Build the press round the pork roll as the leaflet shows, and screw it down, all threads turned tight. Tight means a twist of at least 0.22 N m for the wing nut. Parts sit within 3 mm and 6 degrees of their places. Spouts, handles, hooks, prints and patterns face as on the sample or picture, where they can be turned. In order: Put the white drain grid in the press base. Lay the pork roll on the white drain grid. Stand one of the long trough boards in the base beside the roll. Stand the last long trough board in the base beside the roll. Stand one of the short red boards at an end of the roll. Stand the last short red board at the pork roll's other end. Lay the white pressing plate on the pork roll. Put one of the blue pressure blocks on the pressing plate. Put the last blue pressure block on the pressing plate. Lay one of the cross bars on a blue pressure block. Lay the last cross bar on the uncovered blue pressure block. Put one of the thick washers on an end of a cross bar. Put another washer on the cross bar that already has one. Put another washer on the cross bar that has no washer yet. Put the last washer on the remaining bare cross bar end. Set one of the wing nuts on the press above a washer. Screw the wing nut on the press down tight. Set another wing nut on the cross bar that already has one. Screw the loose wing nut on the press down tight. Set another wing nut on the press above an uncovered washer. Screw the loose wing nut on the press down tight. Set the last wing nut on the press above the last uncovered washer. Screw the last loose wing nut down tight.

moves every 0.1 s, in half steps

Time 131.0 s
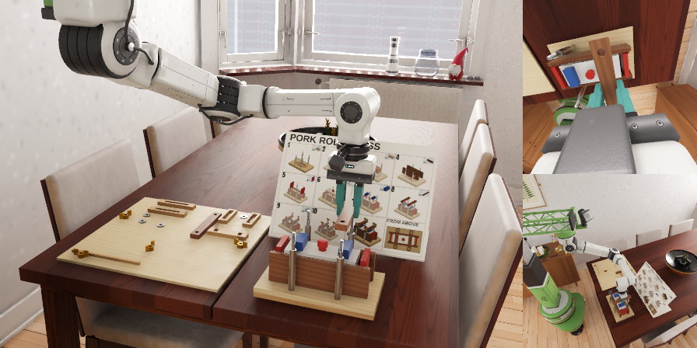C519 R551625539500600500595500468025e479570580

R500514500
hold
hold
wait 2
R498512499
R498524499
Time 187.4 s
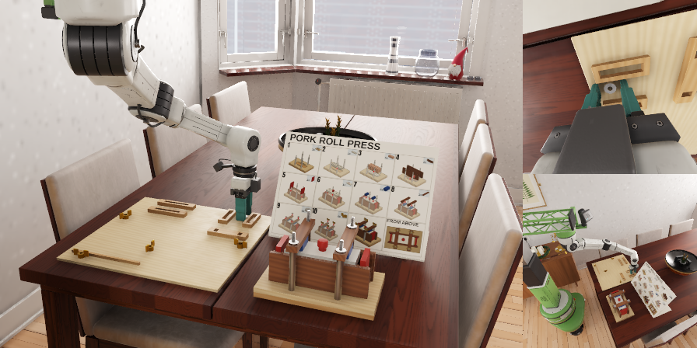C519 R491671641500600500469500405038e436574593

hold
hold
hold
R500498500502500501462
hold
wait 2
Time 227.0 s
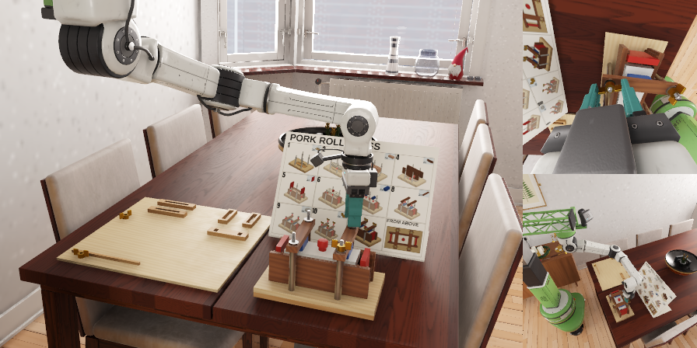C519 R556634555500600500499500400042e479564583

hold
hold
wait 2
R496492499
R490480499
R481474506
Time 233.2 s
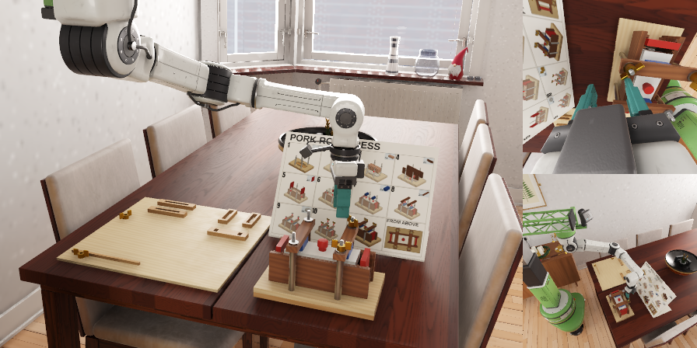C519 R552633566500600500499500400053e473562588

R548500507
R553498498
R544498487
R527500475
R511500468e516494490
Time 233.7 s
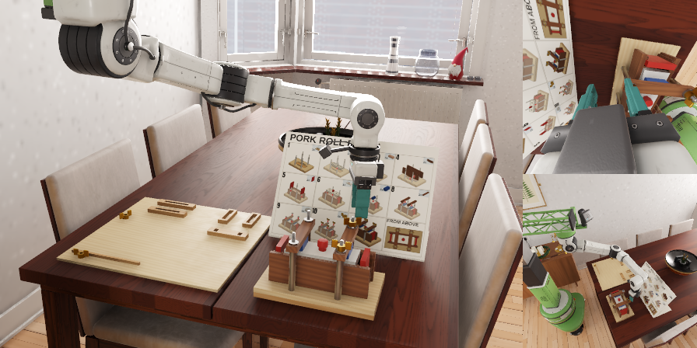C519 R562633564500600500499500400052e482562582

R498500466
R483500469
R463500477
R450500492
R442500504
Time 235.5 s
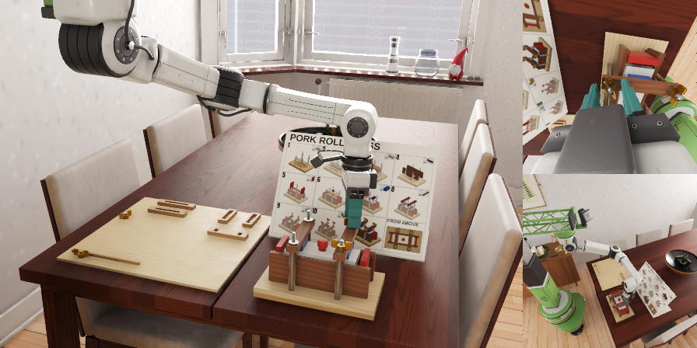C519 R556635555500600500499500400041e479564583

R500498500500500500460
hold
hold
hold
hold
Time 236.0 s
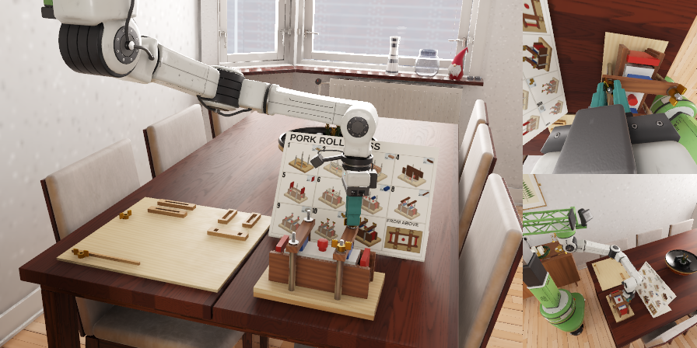C519 R556635555500600500499500400016e479564583

R500500500500506500500
R500500500500532500500e503488503
R500500500500562500500
R500500500502578501500
R500500500502576501500
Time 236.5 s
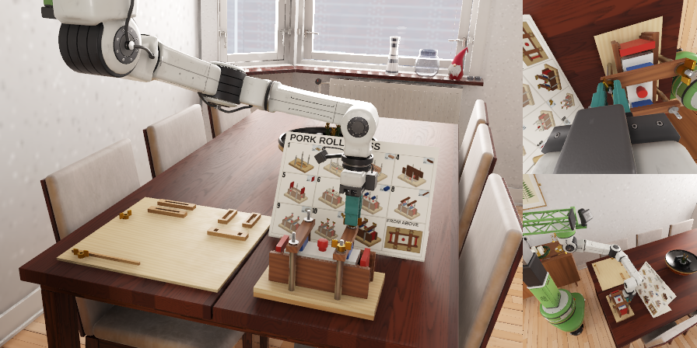C519 R556635555500600500456500410016e480562583

R500500500500560500500
R500500500500542500500e501490504
R499500502500528500500
R500500500500518500500
hold
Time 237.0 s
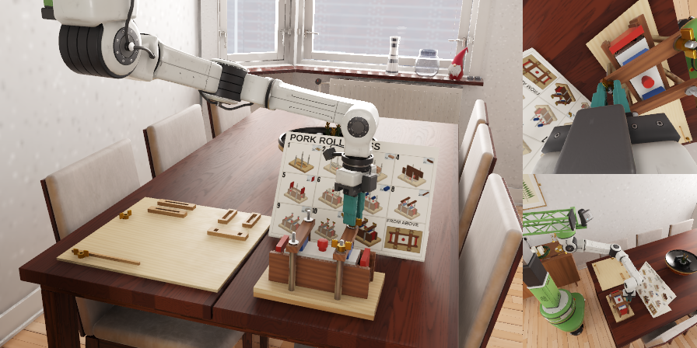C519 R556635555500600500433500426016e481560584

hold
hold
R499500502501502498540
hold
R499500502500502500500
hold
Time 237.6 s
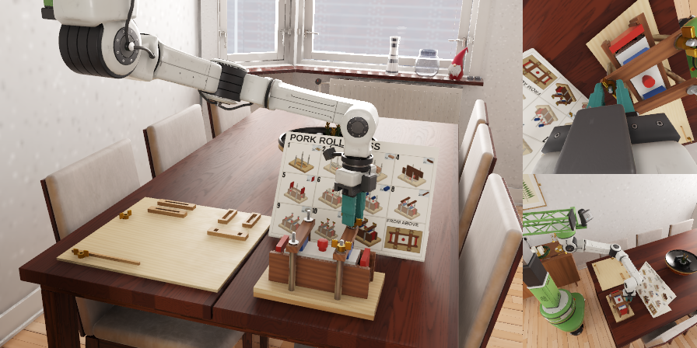C519 R556635555500600500432500426029e481560584

hold
hold
hold
hold
R499492497
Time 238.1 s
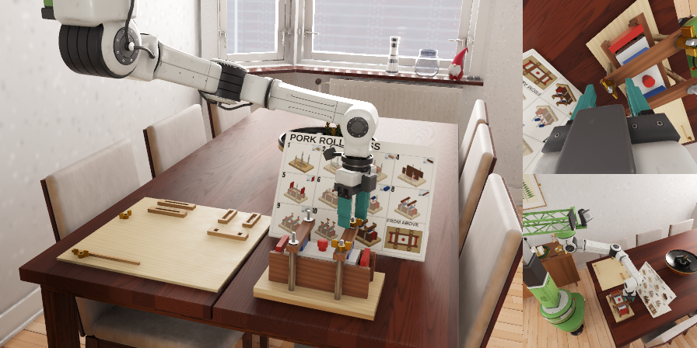C519 R556635555500600500432500427056e481560584

R499478497
R495460503
R484448510
R462452521e465470531
R434470535
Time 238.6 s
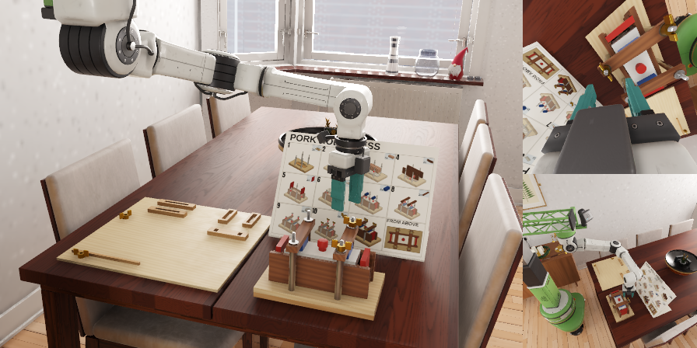C519 R551625558500600500432500427056e477556588

R414488546
R404502549
R402510550e398502534
R401514552e396498529
R403514553500498500500e396500521
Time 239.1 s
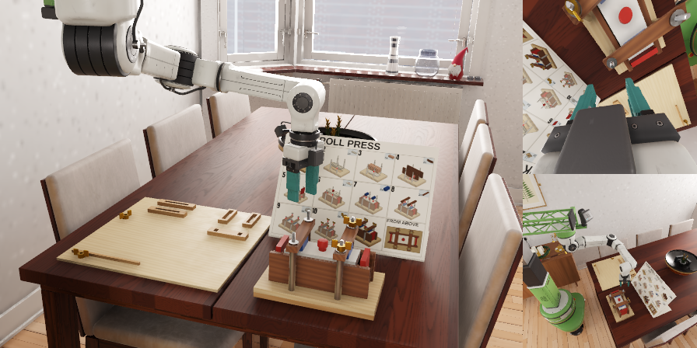C519 R525626571501600500432500427056e451555598

R403516553e394502514
R401516552e394498508
R401514552
R403514553
R403516553
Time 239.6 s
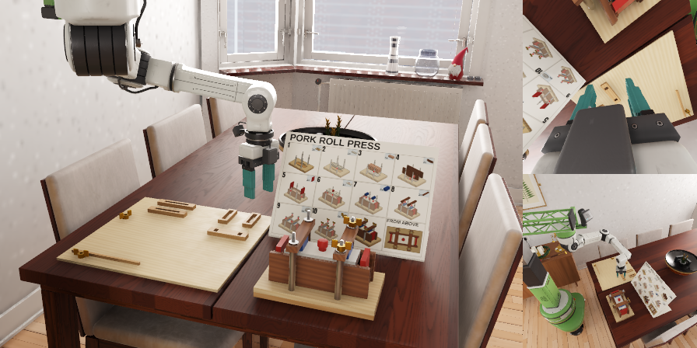C519 R500630585501600500433501426056e422555600

R402514550499498502500e402490485
R402514550e405484482
R403514553
R403516553
R403514553
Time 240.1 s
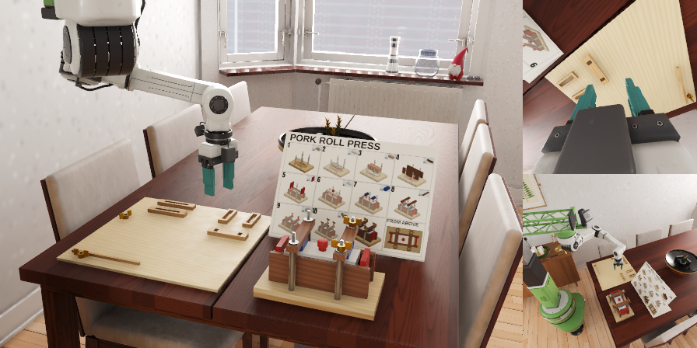C519 R474635599500600500433500425056e397553594

R402514550e423488465
R401514552e430484464
R403516553502498501500
R403516553
R403514553
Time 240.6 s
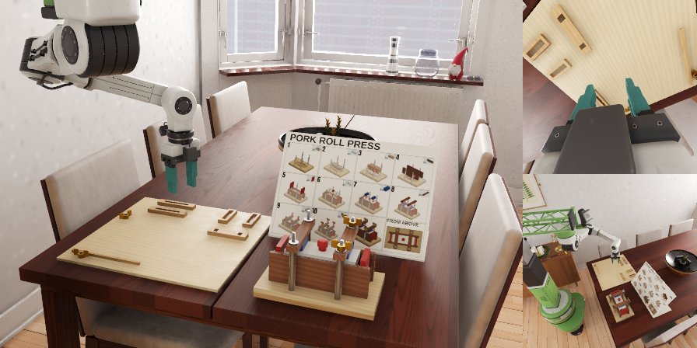C519 R448639613500600500434500425056e378550584

R401514552
R402514550500498500500e460494468
R404514551e469496473
R403514553e471502472
R404520551e478508476
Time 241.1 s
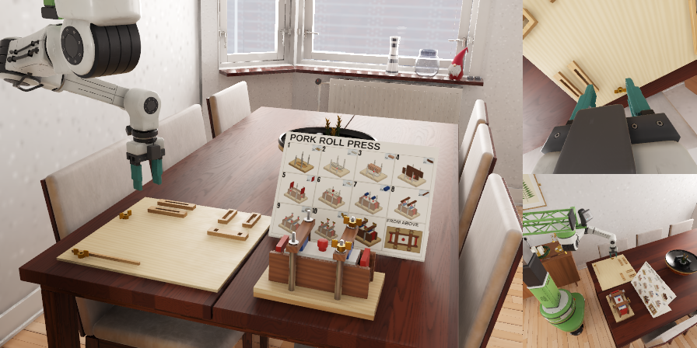C519 R424642625500600500435500424056e368550575

R406526551
R416536544
R434550533
R460554521
R484546512
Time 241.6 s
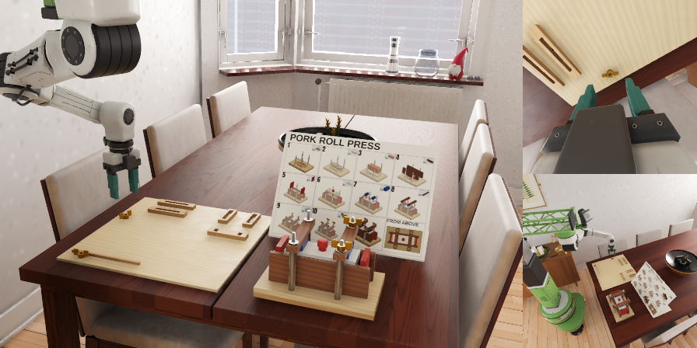C519 R405654635501600500435500424056e367557572

R497530503
R500514500
hold
hold
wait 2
R501512498
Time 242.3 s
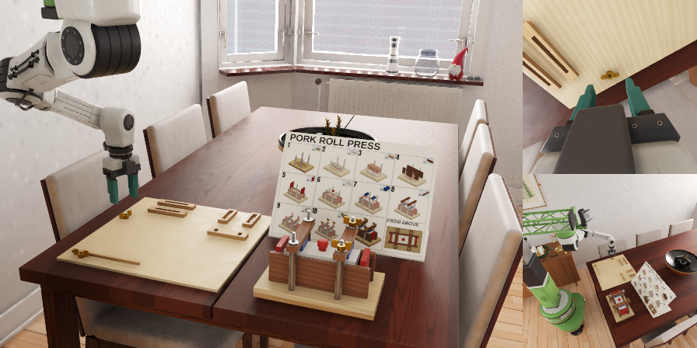C519 R404657636500600500435500424056e368560572

R501526498
R501542498e515522505
R500550500e521526507
R500546500
R500534500
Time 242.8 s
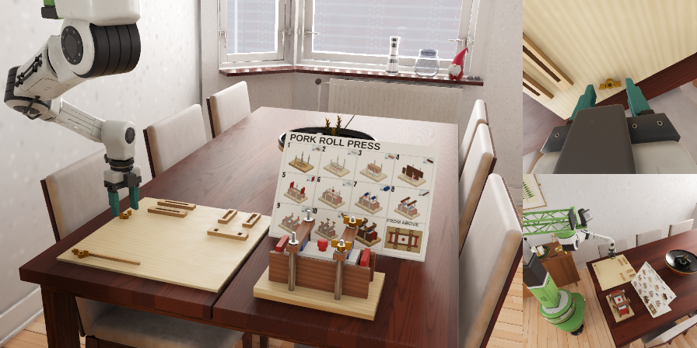C519 R405667635500600500435500424056e372566573

R500518500
hold
hold
hold
hold
R500498500500498500460
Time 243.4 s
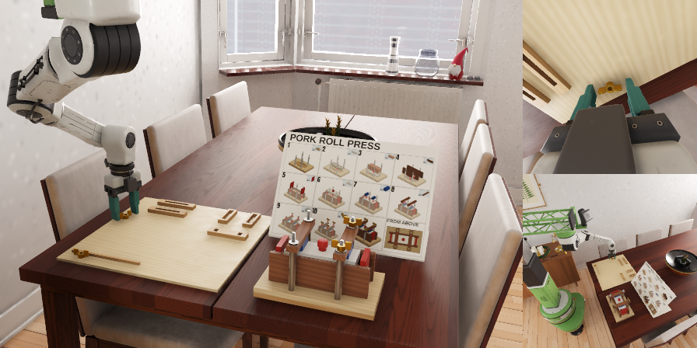C519 R405670635500600500435500424056e373567572

R500498500500500500460
R500498500500500500460
hold
R500500500500500500460
R500500500500500500460
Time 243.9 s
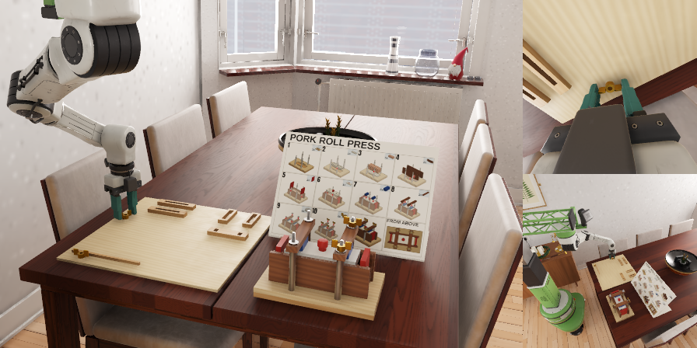C519 R405670635500600500435500424041e373567573

R500500500500500500490
R500500500500500500490
R500492500500500500490
R500478500
R503456497500498500500
R507438492500496500500
R521430480500488500500e473454498
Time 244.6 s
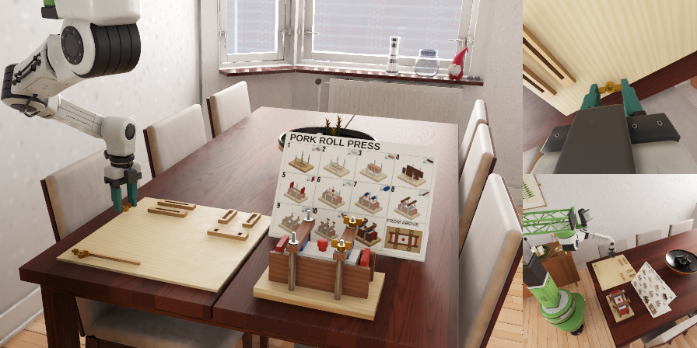C519 R405662635500600500436500423041e370563572

R547434460500476500500e475452498
R565446441498466499500e482462498
R577460432498460499500
R580468429498456499500
R583474426498456499500
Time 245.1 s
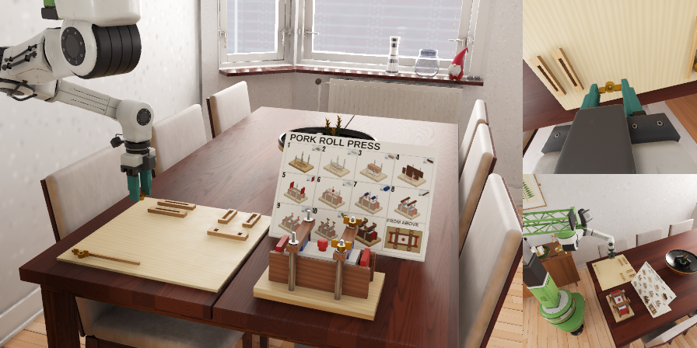C519 R420649622500600500458500409041e365554571

R583474426500456500500e510500509
R585476427500454500500e516504516
R582474428498454499500
R582476428498456499500
R582474428500456500500
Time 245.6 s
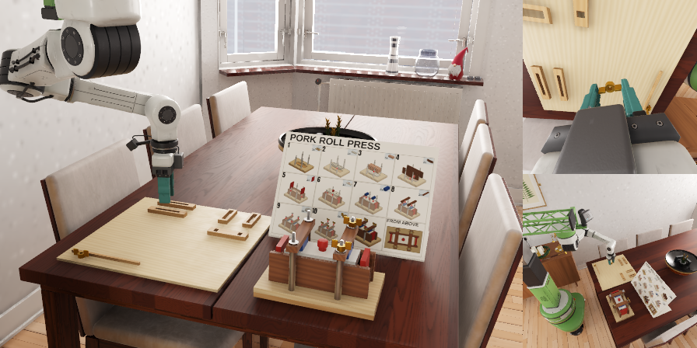C519 R444642601500600500501500400041e370557575

R583474426500454500500
R583474426498454499500
R582476428498456499500
R582476428500456500500e567540528
R583474426500454500500e577542529
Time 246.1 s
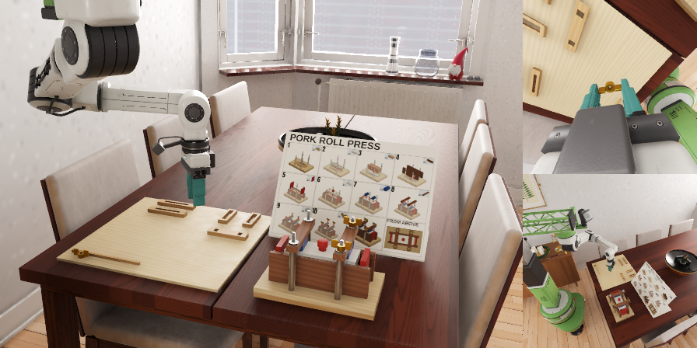C519 R465635582500600500541500409041e383567581

R582474428500454500500
R582476428500456500500
R582476428500456500500
R583476426500454500500e609532521
R581474425500454500500e619496535
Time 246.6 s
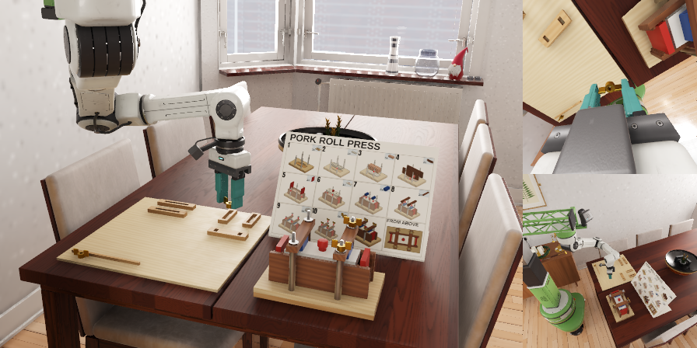C519 R485629565500600500571500430041e409579587

R582474428500456500500e627468543
R582476428498456499500e631468532
R582474428499456497500e632472515
R580476427501456498500e626486499
R580478429501456498500e623480491
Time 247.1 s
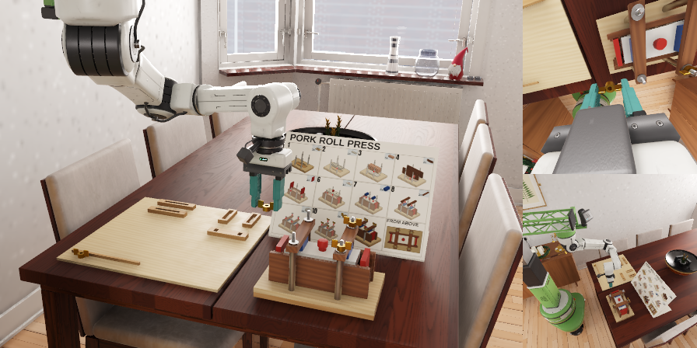C519 R509622544500600501594500467041e444572593

R570490439498460499500e605488482
R556502451498470499500
R536518467500480500500
R518528485501490498500
R504526495
